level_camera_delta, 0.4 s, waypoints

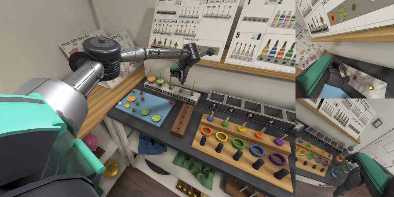R 384 234 88, 0 100 0, 65 0 76, 96, tips 15 -12 123, 21 106 124, 4 106 125, -13 107 122, -28 104 102. L 148 404 594, 7 100 2, 30 0 -96, 6, tips 15 -32 125, 16 -61 126, 6 -44 69, -10 -41 61, -21 -40 55. Base. Head 41 35. Camera 515, -6 66 75, 100 9 0

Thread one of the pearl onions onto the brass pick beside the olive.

R500500500 L500536501500500500497t500499500i500501500m500500500r500500500l500500500 B500500500
